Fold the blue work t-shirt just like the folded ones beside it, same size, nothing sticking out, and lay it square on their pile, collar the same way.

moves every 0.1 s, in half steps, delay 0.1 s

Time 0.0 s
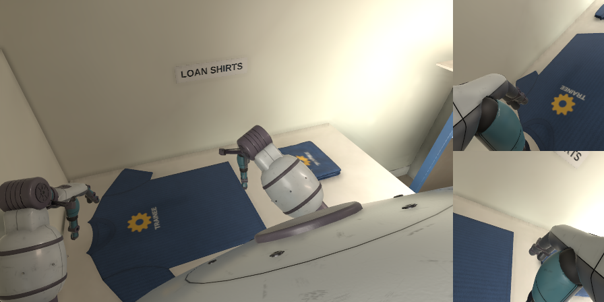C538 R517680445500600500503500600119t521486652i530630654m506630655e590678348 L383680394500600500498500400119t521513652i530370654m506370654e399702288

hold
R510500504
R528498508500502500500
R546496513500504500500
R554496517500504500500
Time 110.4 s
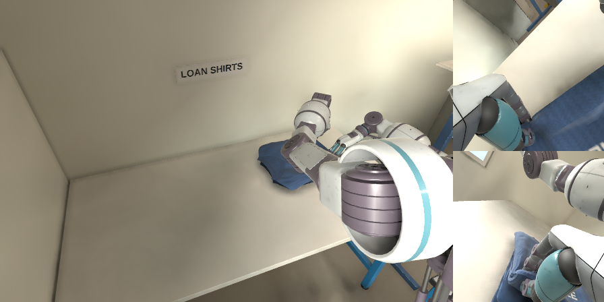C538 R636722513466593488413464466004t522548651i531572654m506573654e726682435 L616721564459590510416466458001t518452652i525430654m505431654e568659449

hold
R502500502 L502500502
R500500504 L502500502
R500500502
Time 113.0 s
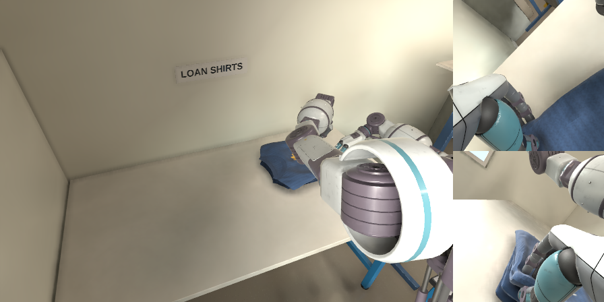C538 R640724515465593488413464466022t521537653i530579654m506579654e726681435 L620723565458590509416466458022t521463654i530421655m506421655e572652452

R506496502500500498500t500494500i500506500m500505499 L506496500500500498500t500504500i500497500m500496500e496492506
R506492504t501498500i500502500m500501500 L506492502500500496500t500501500i500499500m500499500e492492504
R504490502500500496500t501496500i500504500m500504500 L504490504502500494500t500504500i500496500m500496500e490490504
R506492500500500494500t500498500i500501500m500502500 L504494502t500501500i500499500m500499500e490494502
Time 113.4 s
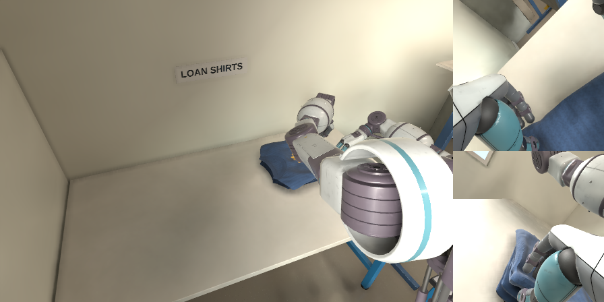C538 R641723515467594489413465466029t521533653i530583654m506583654e727680435 L622721566460591510415467458027t521465653i530419655m506418655e571650453

R506486502502500496500t500495500i500505500m500505500 L506486502500502496500t500504500i500496500m500496500
R508484502502500496500t500498500i500501500m500501500 L508482502500502494500t500501500i500499500m500499500
R508476502502500494500t500496500i500504500m500504500 L508476500502502494500t500505500i500495500m500496500
R506468502504500492500t500494500i500506500m500506500 L506468500504502492500t500507500i500493500m500494500
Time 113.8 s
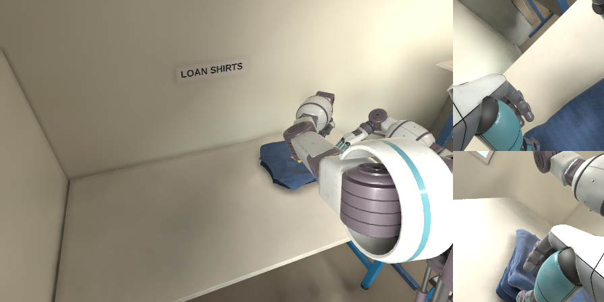C538 R643720515470595490412468465036t521530653i530586655m506586654e729679435 L623719566463592511414470459032t521468653i530416655m506415655e569649453

R502460498504500490500t500493500i500507500m500507500 L502462496504502490500t500509500i500491500m500492500
R498454494504500488500 L496458494504502488500i500494500
R494450490504500486500 L494452490504504486500
R494452486504500488500 L492452488504504488500
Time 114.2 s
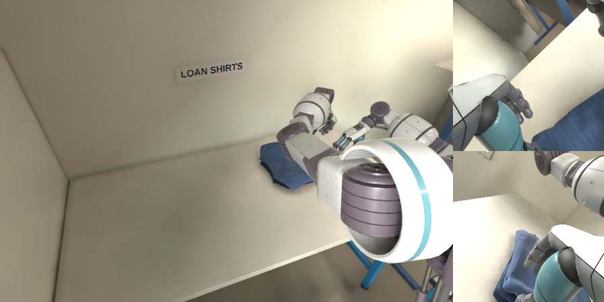C538 R644712515477597493410476465049t521523653i530593655m506593654e732675437 L624711566470594515411478459048t521476653i530407655m506408655e562650453

R496470490e512482508 L494470490502502492500
R498490496500498498500e506490504
hold
hold
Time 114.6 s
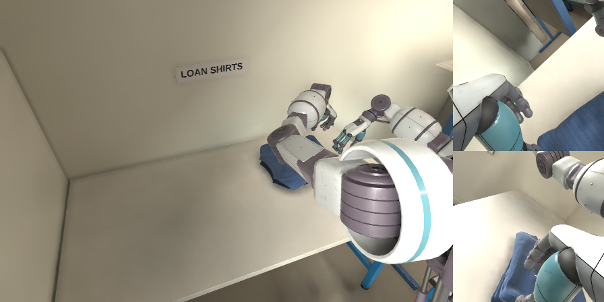C538 R643706513483598495408482464050t521523653i530593655m506593654e734672438 L623704564476596517409484461050t521477653i530407655m506407655e555651451

L500498502
hold
R498498498 L498496498
hold
